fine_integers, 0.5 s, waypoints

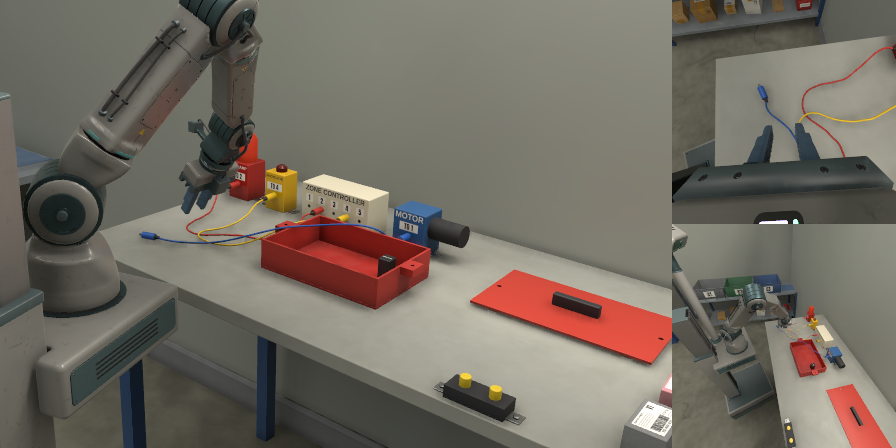R 482 29 894, 17 49 -86, 95 -31 0, 31. Base. Camera -874 -802 1470, 87 33 -36, 37 -93 5
48155,2923,89445,-22363,-16179,-6260,3106,0,0,0

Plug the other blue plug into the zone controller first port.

46922,12372,84927,-18873,-19515,-5122,3106,-8,0,0
